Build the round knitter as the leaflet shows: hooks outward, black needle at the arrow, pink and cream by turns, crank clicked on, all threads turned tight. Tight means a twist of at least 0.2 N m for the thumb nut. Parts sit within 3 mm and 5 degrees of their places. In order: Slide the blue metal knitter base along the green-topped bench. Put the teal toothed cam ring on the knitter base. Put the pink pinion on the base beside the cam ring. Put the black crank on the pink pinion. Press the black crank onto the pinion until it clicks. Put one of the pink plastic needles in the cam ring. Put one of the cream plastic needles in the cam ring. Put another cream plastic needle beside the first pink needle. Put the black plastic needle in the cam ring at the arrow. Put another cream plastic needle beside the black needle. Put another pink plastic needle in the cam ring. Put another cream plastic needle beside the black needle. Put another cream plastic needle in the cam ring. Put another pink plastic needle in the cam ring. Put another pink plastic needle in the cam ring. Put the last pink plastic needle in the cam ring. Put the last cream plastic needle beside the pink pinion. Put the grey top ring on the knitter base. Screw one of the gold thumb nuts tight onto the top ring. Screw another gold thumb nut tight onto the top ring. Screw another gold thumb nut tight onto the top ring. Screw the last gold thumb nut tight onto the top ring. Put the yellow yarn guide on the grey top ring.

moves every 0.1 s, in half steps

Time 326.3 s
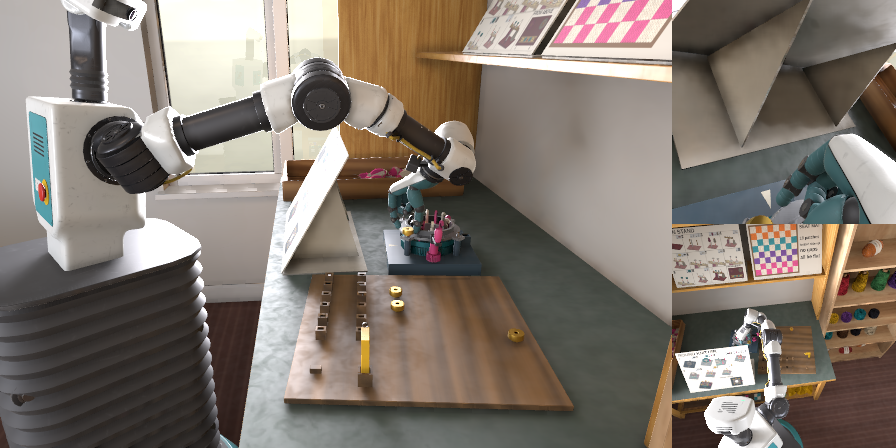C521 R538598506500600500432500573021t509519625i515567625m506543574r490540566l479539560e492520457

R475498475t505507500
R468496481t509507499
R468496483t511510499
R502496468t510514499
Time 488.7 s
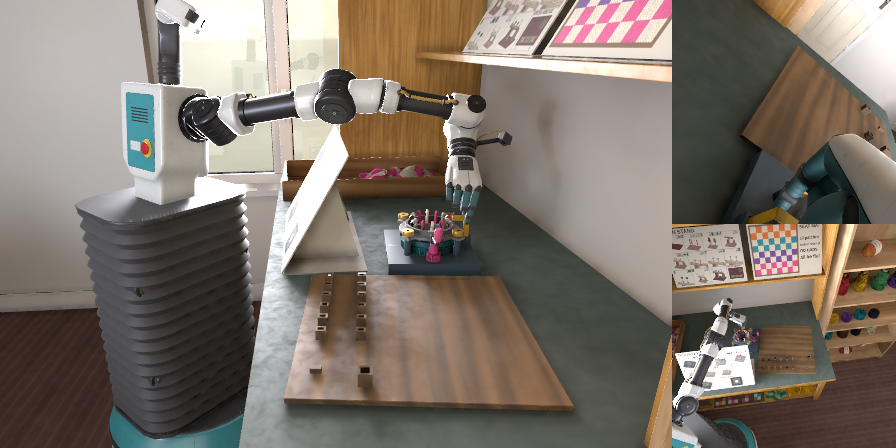C521 R574596514496600498492498400001t516536624i516557625m507545563r490543556l478542551e500529535

hold
Rt501508498i501491497
Rt500502500i499499500
Rt500499500i499502500
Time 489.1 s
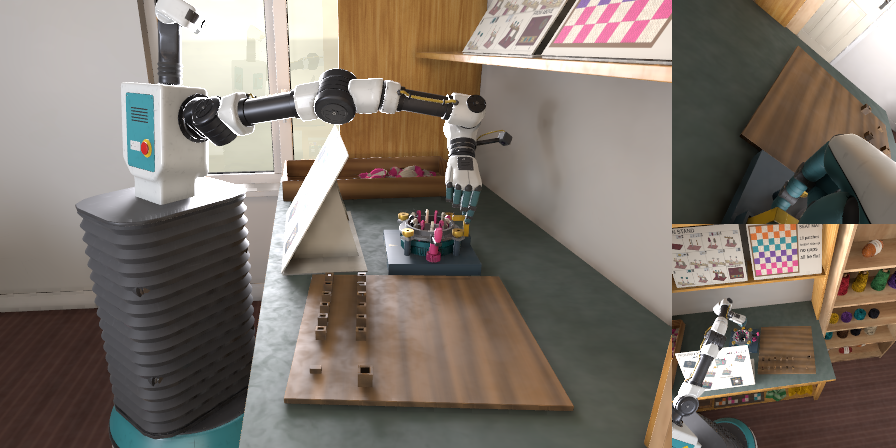C521 R574596514496600498492498400001t515535625i516558626m507545563r490543556l478542551e500529535

Rt500497500i499504500
Rt500495499i499506499m500500502r500499501l500499501
Rt500494500i499506500m500501504r500497503l500499504
Rt500497500i500503500m500499505r500498506l500499503
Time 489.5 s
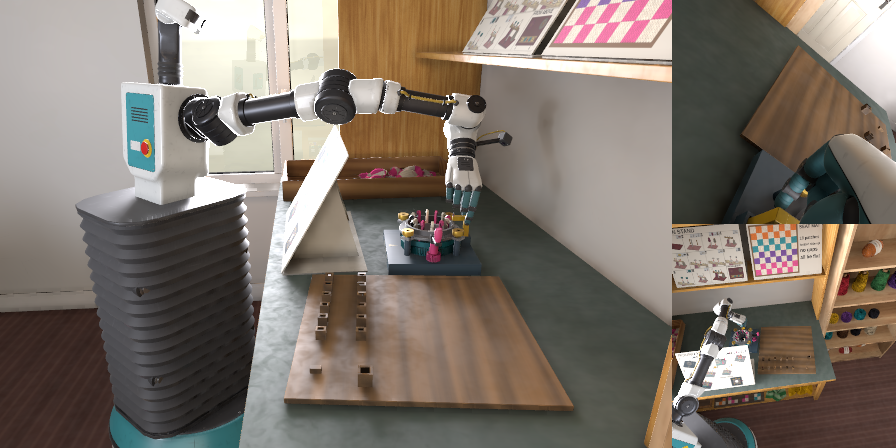C521 R574596514496600498492498400007t515531624i515562625m507545564r490542557l478541552e500529535

Ri500501500m500498507l501499506
Rr500500503l501499504
Rm499501503r500500502l501499504
Rm499500502r500500502
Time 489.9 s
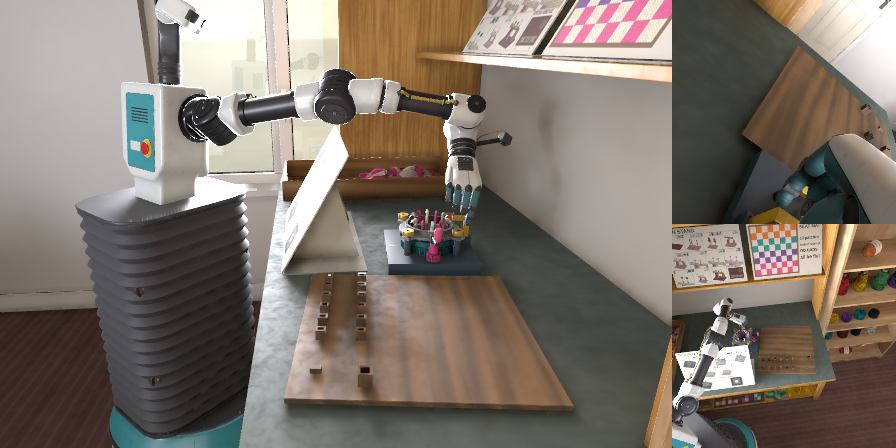C521 R574596514496600498492498400010t515529624i515565625m507544571r490540563l479539558e500529535

Rm500500502r500500502
Rm500500502r500500502
R494492500t500496500i500504500m500500502r500500502
R492476500t500484500i500516500
R490452502t500473500i500527500
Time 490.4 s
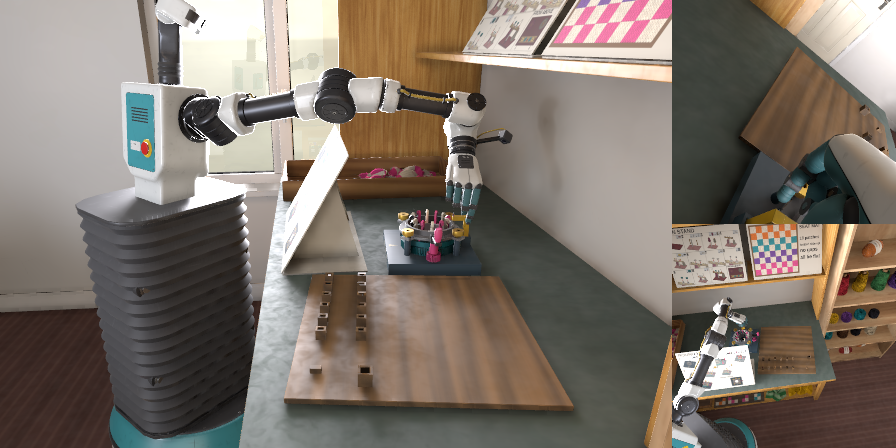C521 R574594514496600498492498400023t515520625i515574626m506544574r490540566l479539559e499529535

R481432515500498500500t500466499i500533499
R470422535500494500500t500473498i500524498
R459432562500492500500t500484498i500514498
R452450584500490500500
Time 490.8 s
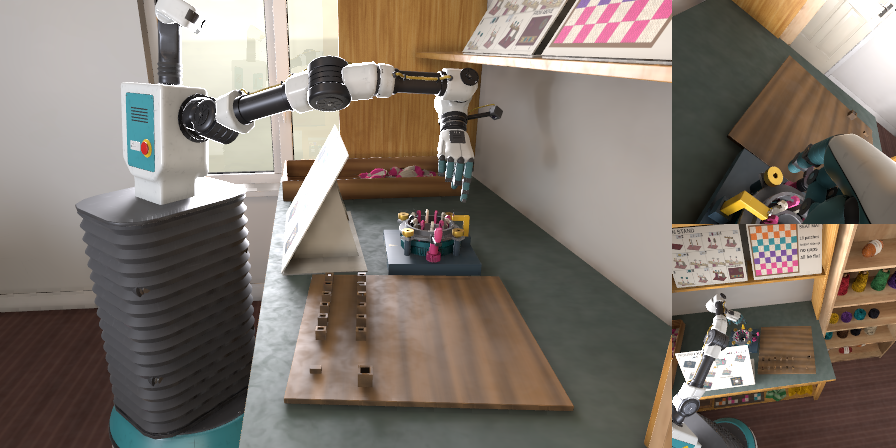C521 R571582520497600499495498400068t515490623i515604624m506544574r490540566l479539559e495522530

R450466596500488500500
R450468600500486500500
R450470598500488502500
R450470594500488502500
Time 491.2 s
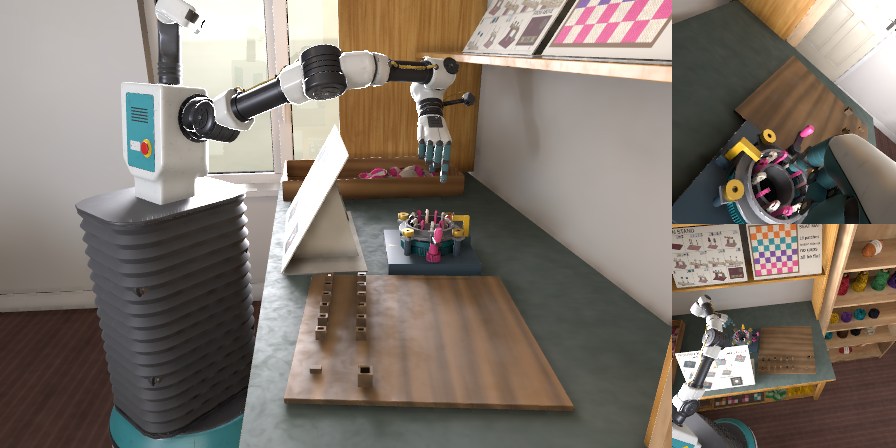C521 R561575541497600497504497400071t515488623i515606624m506544574r490540566l479539559e492516529

R456474582500490502500
R465478567502492500500
R478486541502494500500
R489492518
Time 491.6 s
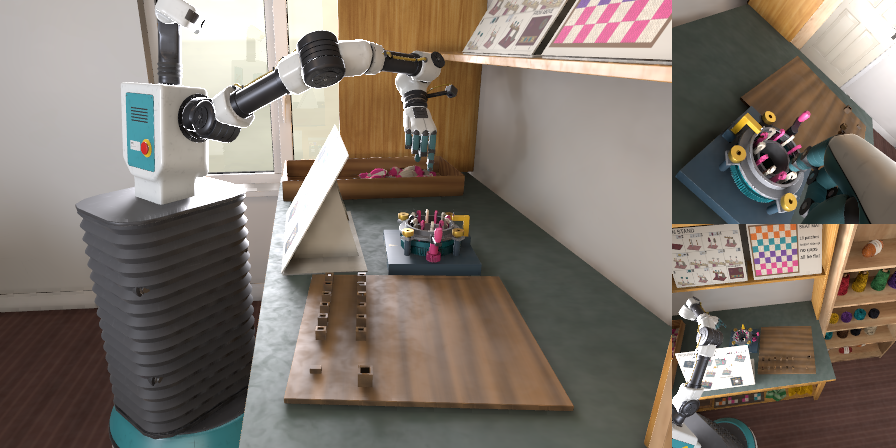C521 R555572553497600497510497401071t515488623i515606624m506544574r490540566l479539559e491509533

hold
hold
R496496500
hold
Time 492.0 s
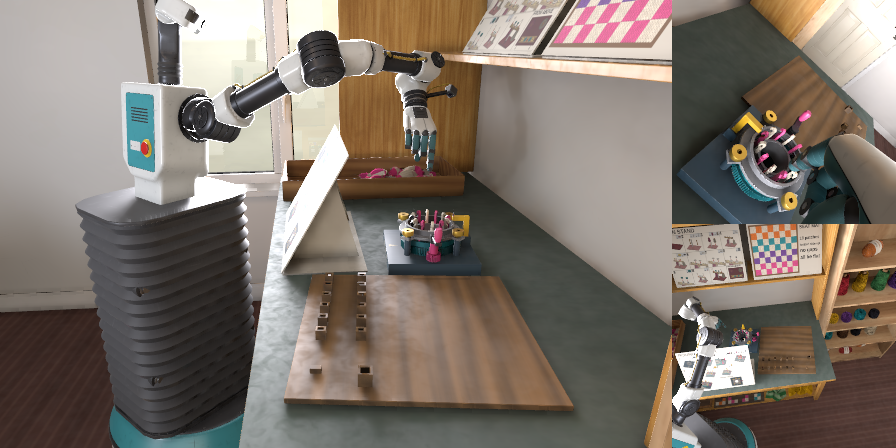C521 R555572553497600498510498401071t515488623i515606624m506544574r490540566l479539559e491509533

hold
hold
hold
hold
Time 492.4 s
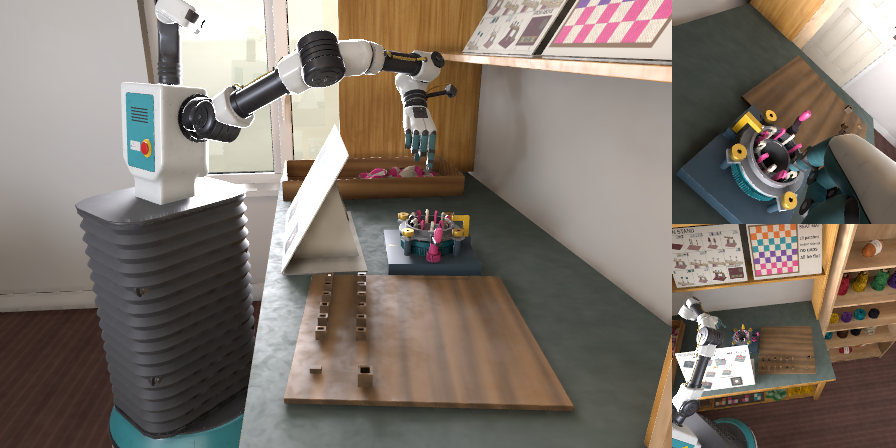C521 R555572553497600498510498401071t515488623i515606624m506544574r490540566l479539559e491509533

hold
hold
hold
hold
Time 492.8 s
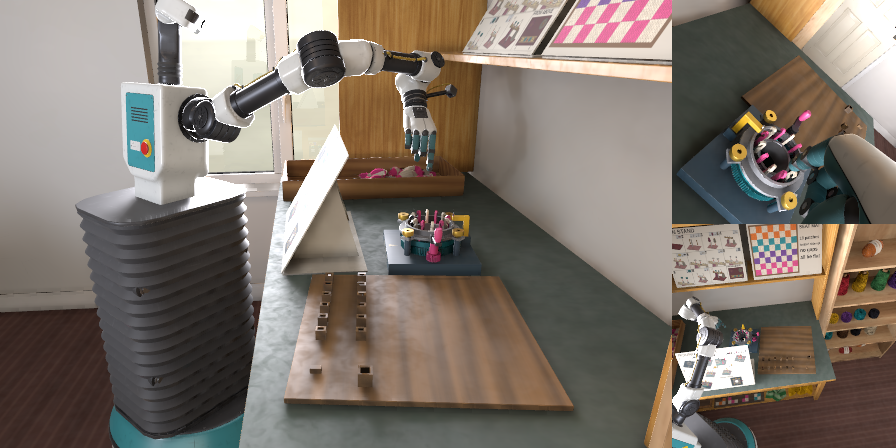C521 R555572553497600498510498401071t515488623i515606624m506544574r490540566l479539559e491509533

done
